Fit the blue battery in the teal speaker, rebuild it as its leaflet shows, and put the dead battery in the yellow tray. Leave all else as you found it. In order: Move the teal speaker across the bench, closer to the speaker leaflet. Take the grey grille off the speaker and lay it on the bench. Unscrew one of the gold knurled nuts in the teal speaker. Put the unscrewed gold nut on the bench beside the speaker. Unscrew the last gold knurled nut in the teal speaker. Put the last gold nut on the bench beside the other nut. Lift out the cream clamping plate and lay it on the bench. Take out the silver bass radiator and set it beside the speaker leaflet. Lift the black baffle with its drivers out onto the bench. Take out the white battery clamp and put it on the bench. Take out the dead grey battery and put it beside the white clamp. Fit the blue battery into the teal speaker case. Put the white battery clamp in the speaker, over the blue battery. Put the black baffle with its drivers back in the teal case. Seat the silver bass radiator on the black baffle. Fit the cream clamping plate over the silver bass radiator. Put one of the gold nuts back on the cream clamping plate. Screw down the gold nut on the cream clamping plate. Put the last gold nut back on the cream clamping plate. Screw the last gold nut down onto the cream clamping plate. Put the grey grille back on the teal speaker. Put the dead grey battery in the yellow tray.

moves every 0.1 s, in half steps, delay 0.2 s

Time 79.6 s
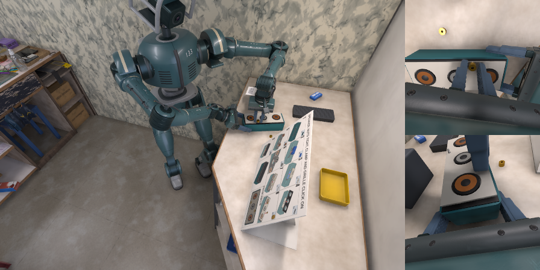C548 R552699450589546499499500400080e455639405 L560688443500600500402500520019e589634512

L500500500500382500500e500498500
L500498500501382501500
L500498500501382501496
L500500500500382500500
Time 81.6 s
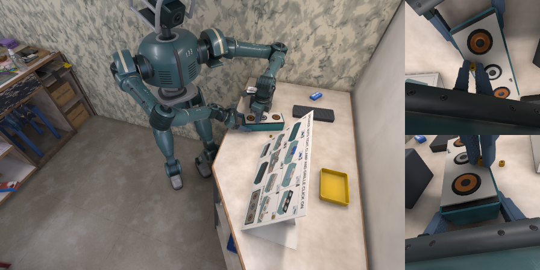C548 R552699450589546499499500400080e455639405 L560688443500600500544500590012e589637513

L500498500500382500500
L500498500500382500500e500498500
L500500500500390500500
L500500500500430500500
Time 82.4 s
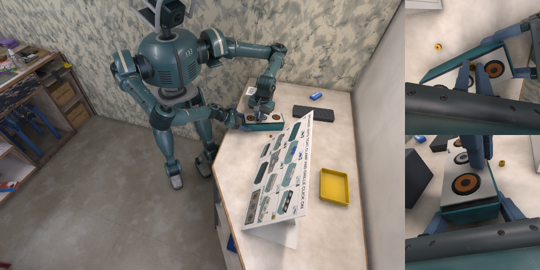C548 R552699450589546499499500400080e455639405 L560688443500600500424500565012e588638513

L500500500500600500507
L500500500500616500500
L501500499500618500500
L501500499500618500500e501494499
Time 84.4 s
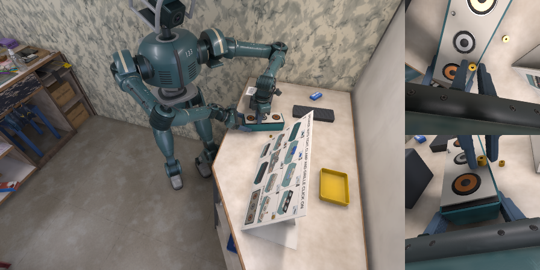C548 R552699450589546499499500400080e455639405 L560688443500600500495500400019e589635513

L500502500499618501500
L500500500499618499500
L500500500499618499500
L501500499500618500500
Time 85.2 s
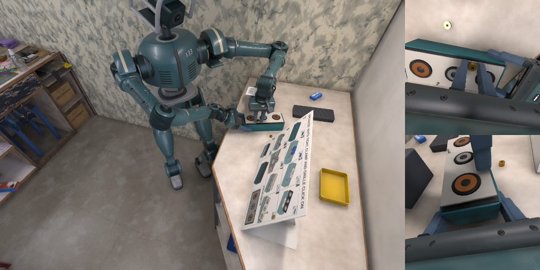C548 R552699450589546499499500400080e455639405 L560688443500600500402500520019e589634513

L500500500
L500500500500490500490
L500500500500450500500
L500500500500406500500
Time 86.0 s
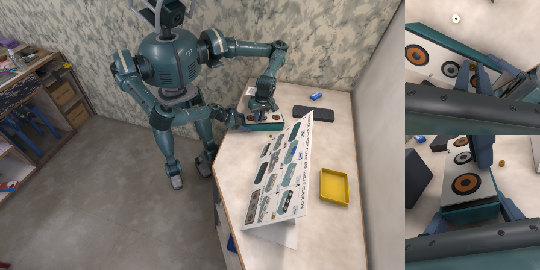C548 R552699450589546499499500400080e455639405 L560688443500600499410500456012e589635513

L500500500503382500500e501496499
L500500500500382500500
L500500500500382500500
L500500500501382501500
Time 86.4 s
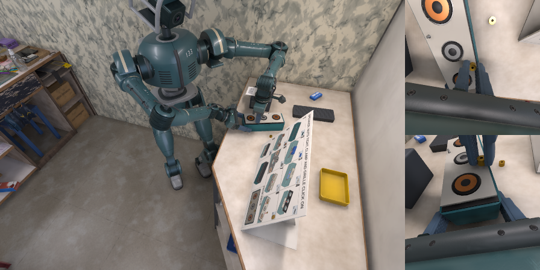C548 R552699450589546499499500400080e455639405 L560688443500600500478500402012e589634513

L500500500501382501500
L500500500503382500500
L500500500503382500500
L500500500500382500500
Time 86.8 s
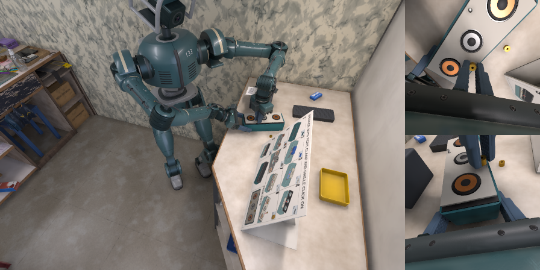C548 R552699450589546499499500400080e455639405 L560688443500600499562500422012e589636513

L500500500500382500500
L500500500501382501500e501494501
L500500500501380501500
L500500500501380501500
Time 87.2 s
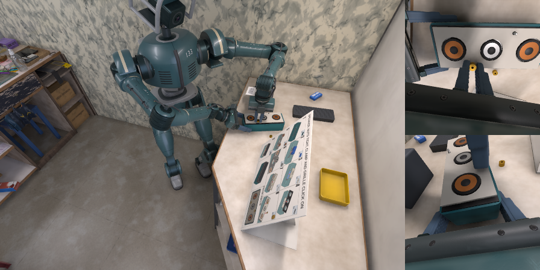C548 R552699450589546499499500400080e455639405 L560688443500600500600500499012e589636513

L500500500500382500500
L500500500500382500500
L500500500501382501500
L500500500501382501500
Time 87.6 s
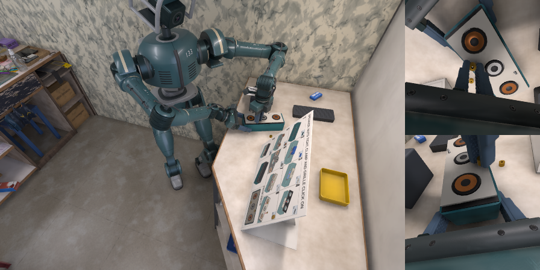C548 R552699450589546499499500400080e455639405 L560687443500600500562500578012e589636513

L500500500500382500500
L500500500500382500500
L500500500501382501500
L500500500501390501500e500496497
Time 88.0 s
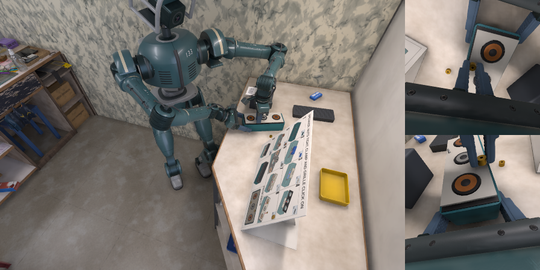C548 R552699450589546499499500400080e455639405 L560687443500600500468500595012e588637513

L500500500500432500500
L500500500500476500500
hold
hold
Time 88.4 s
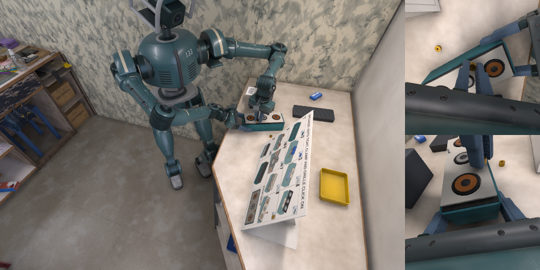C548 R552699450589546499499500400080e455639405 L560687443500600500425500566012e589637513

L500500500500550500510
L500500500500598500507
L501500499500616500500
L501500499500616500500
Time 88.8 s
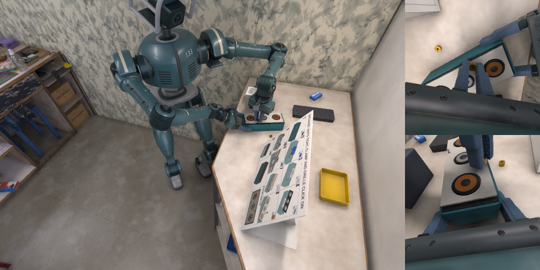C548 R552699450589546499499500400080e455639405 L560687443500600500443500582022e589637513

L500500500499616499500
L500500500499618499500
L500500500500618500500e503490503
L500500500500616500500
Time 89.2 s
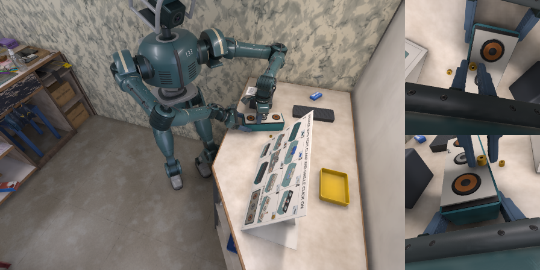C548 R552699450589546499499500400080e455639405 L560687443500600500527500596019e589637513

L500500500500616500500
L500502500500616500500
L500502500500616500500
L500500500500618500500
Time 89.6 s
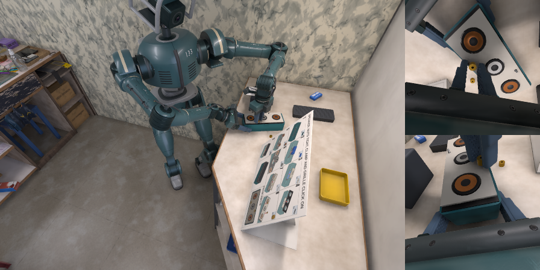C548 R552699450589546499499500400080e455639405 L560687443500600500592500540019e589636512

L500500500500618500500
L501500499499616501500
L501500499497616500500
L500500500499618499500e501494501
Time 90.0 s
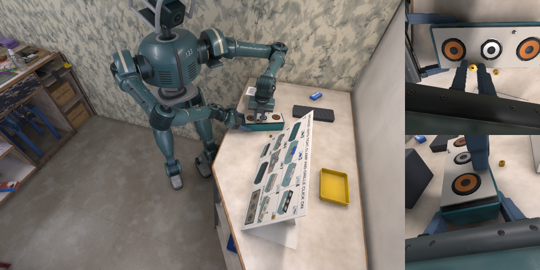C548 R552699450589546499499500400080e455639405 L560688443499600500583501445019e589636512

L500500500500618500500
L500500500500616500500
L500500500499616499500
L500500500499610499500
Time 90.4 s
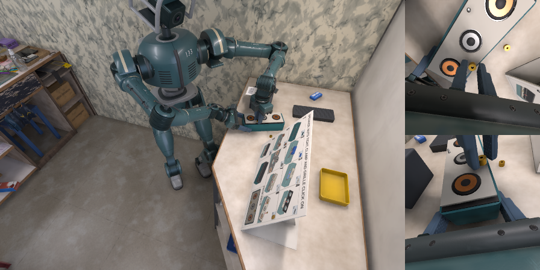C548 R552699450589546499499500400080e455639405 L560687443499600500521500402019e589635512

L500500500500568500500
L500500500500524500500
hold
hold
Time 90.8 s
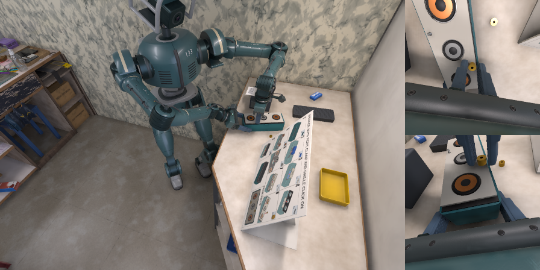C548 R552699450589546499499500400080e455639405 L560687443500600500459500409019e589635512

L501500501500450500490
L501500501501400501500e501492501
L500500500501384501500
L500500500500384500500
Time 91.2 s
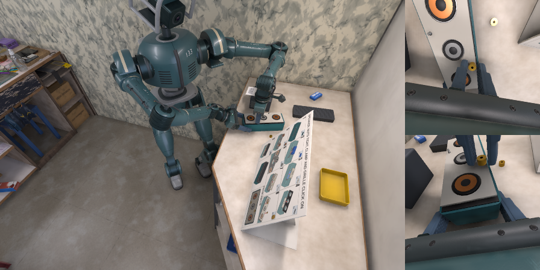C548 R552699450589546499499500400080e455639405 L560687443500600500483500402013e589635513

L500500500500382500500
L500500500501382501496
L500500500503384500504
L500500500503384500500
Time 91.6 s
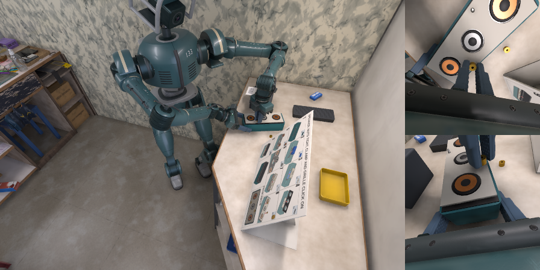C548 R552699450589546499499500400080e455639405 L560687443500600499573500432013e589635513

L500500500500382500500
L500500500500382500500
L500500500501384501500
L500500500501384501500e501494501
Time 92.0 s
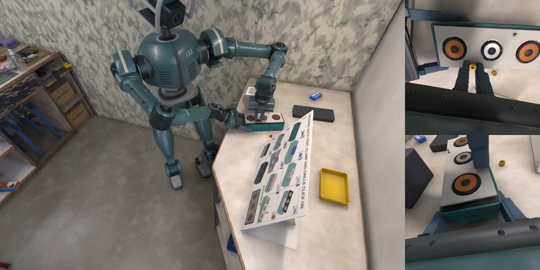C548 R552699450589546499499500400080e455639405 L560687443500600500600500503013e589636513

L500500500500384500500
L500500500500382500500
L500500500500382500500
L500500500500384500500
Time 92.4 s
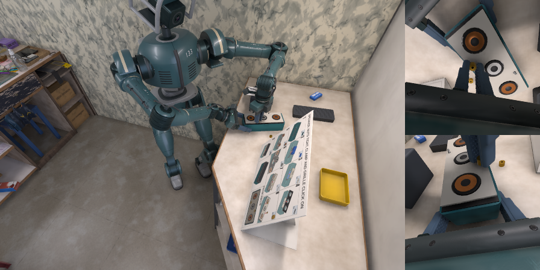C548 R552699450589546499499500400080e455639405 L560687443500600500561500579012e589636513

L500500500500384500500
L500500500501382501500
L500498500501382501500
L501496499500392500500
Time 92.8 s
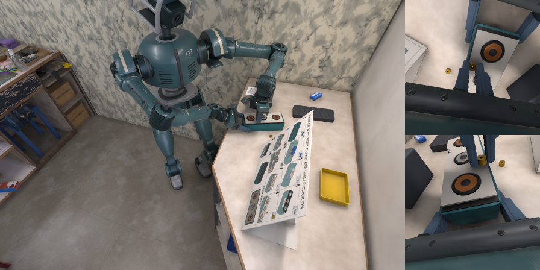C548 R552699450589546499499500400080e455639405 L560687443500600500478500598012e588637513

L501496499500432500500
hold
hold
hold
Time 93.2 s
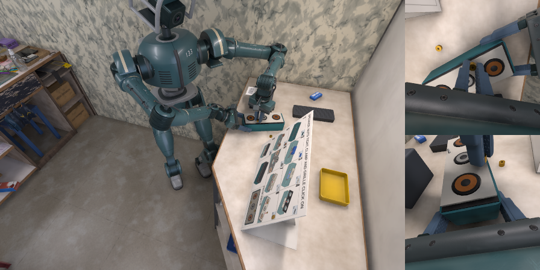C548 R552699450589546499499500400080e455639405 L560687443499600500424500565012e588638513

L500484500
L500466497500506500500
L502462479500540500500e502488473
L504470458500578500500
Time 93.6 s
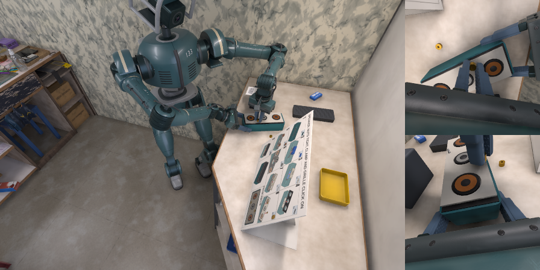C548 R552699450589546499499500400080e455639405 L560683443499600500425500567012e589637512

L510488444500594500500
L517506439499596499500
L528520445499598499500
L538528455499598499500
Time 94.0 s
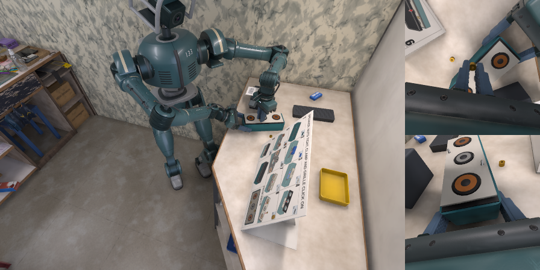C548 R552699450589546499499500400080e455639405 L561679433499600500472499596012e588638501

L547532468497598500500
L553536480497598500500
L557536493499598499500e503494509
L555536505499598499500
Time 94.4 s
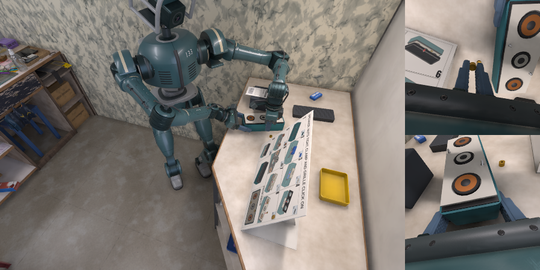C548 R552699450589546499499500400080e455639405 L570686424499600500544500590012e587640498

L553534515499598499500
L549538522500598500500
L538540522500590500500
L524540519499576499500
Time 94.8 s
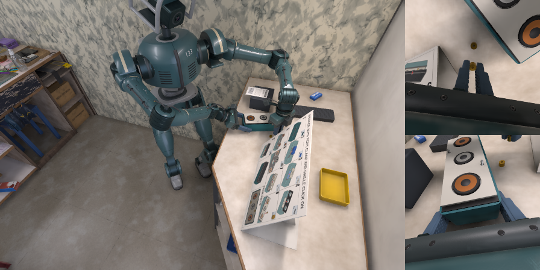C548 R552699450589546499499500400080e455639405 L582694426500600500593500537012e588639502

L513532510499546499500
L504522504
L500514500
L500510500
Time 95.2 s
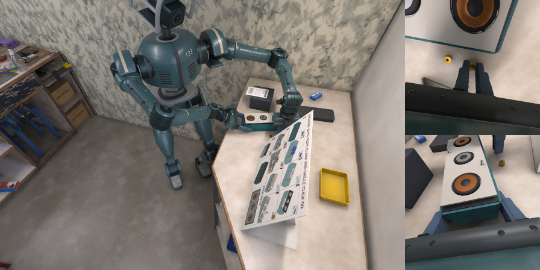C548 R552699450589546499499500400080e455639405 L587702430500600500600500492012e588640505

hold
hold
L500504500500500500510
hold
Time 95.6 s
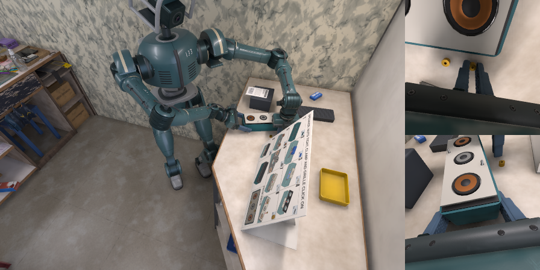C548 R552699450589546499499500400080e455639405 L587702430500600500600500492012e588640505

L499500499
L499494499
L500482500
L500468500500500500540
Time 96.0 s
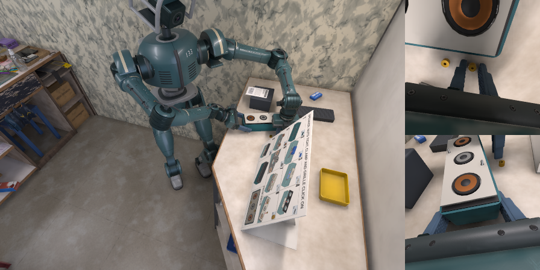C548 R552699450589546499499500400080e455639405 L586703429500600500600500492022e588641505

L496442504500500500540
L491420511500502500540
L481408524501508501540
L468410533501520501539
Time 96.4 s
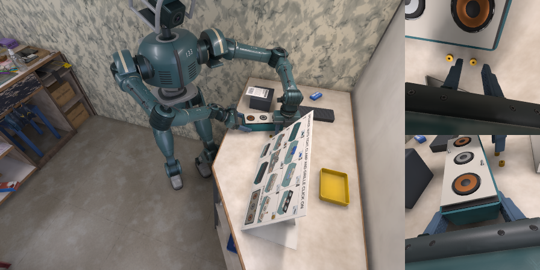C548 R552699450589546499499500400080e455639405 L585690431500600499600500491049e588637506

L464428538500552500500e504470527
L462450542500584500500e502474531
L458472546500598500500e501482538
L454490547500600500500
